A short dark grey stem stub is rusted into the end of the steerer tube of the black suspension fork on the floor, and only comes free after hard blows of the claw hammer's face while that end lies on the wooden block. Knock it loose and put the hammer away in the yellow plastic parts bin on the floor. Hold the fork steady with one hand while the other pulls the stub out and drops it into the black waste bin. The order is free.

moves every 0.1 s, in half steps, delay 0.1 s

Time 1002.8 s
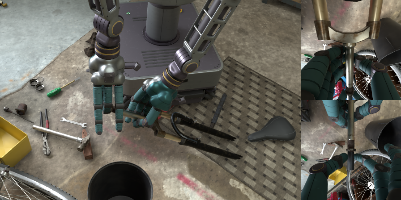C550 R475749452494598483520485403018t500476731i537624732m500522734r463636728e465552473 L507777455452586482517489402000t500511730i537492733m500488734r463495734e585599496

R485488500
R485490500
R487490501 Lr500506498
Re493500501
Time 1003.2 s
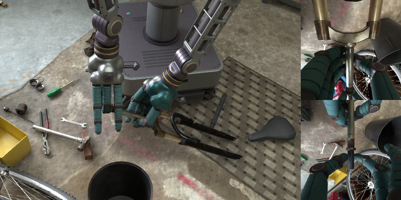C550 R474748452494598483520485403018t500476731i537624732m500522734r463636728e465552473 L507777455452586482517489402000t500511730i537492733m500488734r463495734e585599496

hold
Lr500507497
Lm500511496
hold
hold
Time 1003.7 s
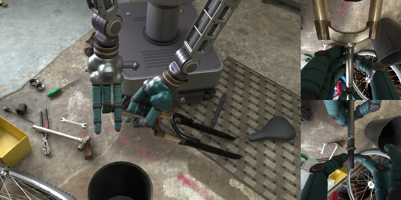C550 R473748452494598484520485403018t500476731i537624732m500522734r463636728e463552473 L507777455452586482517489402000t500511730i537492733m500488734r463495734e585599496

R497496501
R504500502t500513495m500478491r500504497
R504498502t500504499m500493498r500502499
R501496503t500499500m500501500r500501500
Rt500499500m500501500
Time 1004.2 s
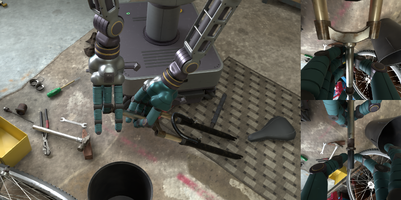C550 R474749452494598483520485403019t500475732i537624732m500522735r463635729e464553473 L507777455452586482517489402000t500511730i537492733m500488734r463495734e585599496

Rt500498500m500502500
Rt500498500r500500501
Rt500494500i500511495m500506500r500508495
Rt500491500i500522488m500509500r500517488
Rt500493500i500522488m500507500r500518487
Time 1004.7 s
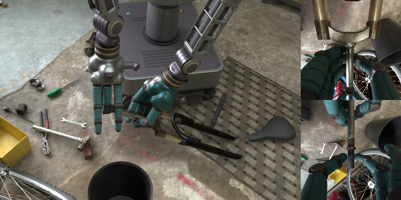C550 R474749452494598483520485403025t500472732i537626731m500526735r463638727e464553473 L507777455452586482517489402000t500511730i537492733m500488734r463495734e585599496

Ri500521486r500512491
Ri500517488r500513489
Rt500499500i500514490
R502496501498502499500t500498500i500510493m500501500r500508493
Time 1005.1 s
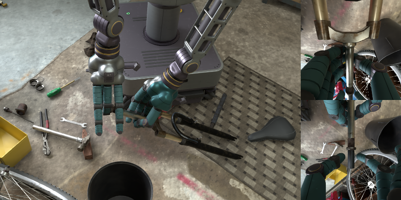C550 R474749452494598483520485403039t500465732i537653715m500532735r463656714e464553473 L507777455452586482517489402000t500511730i537492733m500488734r463495734e585599496

R505496504494510500500i500506495
R505494509488520497500t500498500m500502500
R505494509484528498500r500501499
R500494504480532496500t500498500i500505496m500502500
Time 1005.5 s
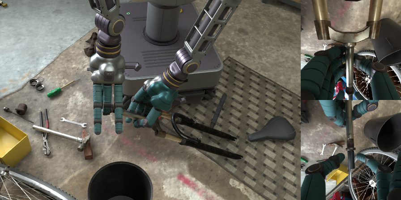C550 R475749453493598480513481403042t500464732i537661709m500533735r463663707e460554474 L507777455452586482517489402000t500511730i537492733m500488734r463495734e585599496

R503496503480532496500t500498500m500502500
R499496502479534498500t500498500i500504496
R501494503477534497500t500498500m500502500
R499494502477532497500t500498500
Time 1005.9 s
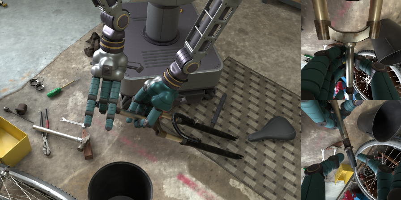C550 R474748453488595470490469405046t500462732i537664706m500536735r463664707e449560477 L508777455452586482517489402000t500511730i537492733m500488734r463495734e585599496

R500496504480530496500t500498500m500502500
R501496503482528497500t500498500
R501496503484522498500m500502500
R499496502487516499500
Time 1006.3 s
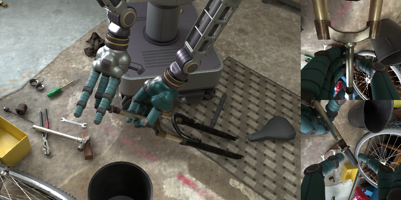C550 R474748453482590461469457415050t500460732i537664706m500538735r463664707e442568480 L508777455452586482517489402000t500511730i537492733m500488734r463495734e585599496

hold
hold
hold
hold
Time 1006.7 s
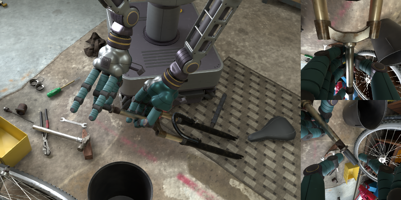C550 R474748453479588458463453420052t500458732i537664706m500539735r463664707e441572481 L508777455452586482517489402000t500511730i537492733m500488734r463495734e585599496

hold
R502498501
hold
hold
Lr500507497
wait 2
Rt500505500m500494500
hold
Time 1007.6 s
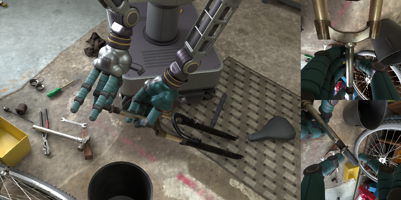C550 R474748453479588458463453420052t500459732i537664706m500539735r463664707e441572481 L508777455452586482517489402000t500511730i537492733m500488734r463495734e585599496

Rt500505500m500494500
Rt500506500m500494500
Rt500506500m500494500
Rt500506499m500494499
